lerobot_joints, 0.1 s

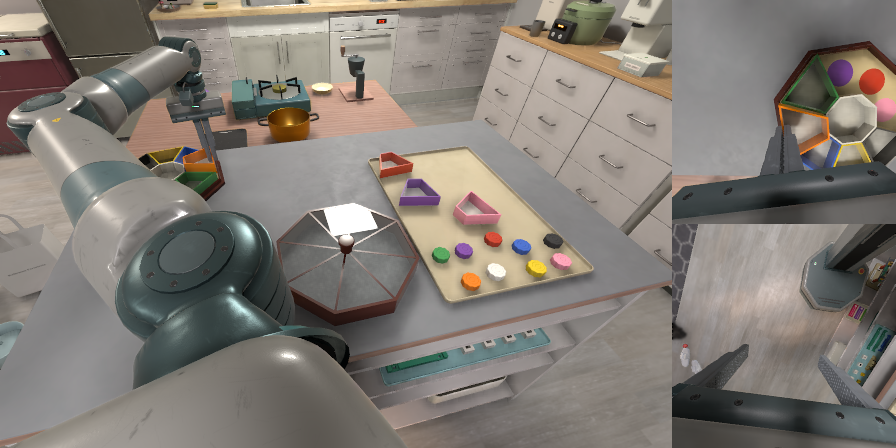R joints -13 125 28 117 -55 85 -142, 437 -393 294, 0 0 -100, 0 100 0, 128. L joints 96 113 -91 67 86 -93 37, 138 915 64, 0 0 -100, -100 10 0, 2. Torso joints 646. Base. Head 62 44. Camera 90 74 537, 34 63 -70, 88 -47 0
{"right_j1.pos": -12.9, "right_j2.pos": 124.6, "right_j3.pos": 28.2, "right_j4.pos": 117.5, "right_j5.pos": -54.6, "right_j6.pos": 84.6, "right_j7.pos": -141.7, "right_grip.pos": 100, "left_j1.pos": 95.5, "left_j2.pos": 113.4, "left_j3.pos": -90.9, "left_j4.pos": 66.6, "left_j5.pos": 86.3, "left_j6.pos": -92.9, "left_j7.pos": 37.5, "left_grip.pos": 2, "t1.pos": 645.8, "forward.pos": 0.0, "left.pos": 0.0, "turn_left.pos": 0.0, "pan.pos": 62.1, "tilt.pos": 44.1}

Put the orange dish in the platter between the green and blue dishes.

{"right_j1.pos": -12.9, "right_j2.pos": 124.6, "right_j3.pos": 28.1, "right_j4.pos": 117.4, "right_j5.pos": -54.6, "right_j6.pos": 84.5, "right_j7.pos": -141.7, "right_grip.pos": 100, "left_j1.pos": 96.1, "left_j2.pos": 113.6, "left_j3.pos": -93.5, "left_j4.pos": 66.5, "left_j5.pos": 86.8, "left_j6.pos": -90.9, "left_j7.pos": 37.2, "left_grip.pos": 2, "t1.pos": 645.8, "forward.pos": 0.0, "left.pos": 0.1, "turn_left.pos": 0.0, "pan.pos": 62.0, "tilt.pos": 44.1}
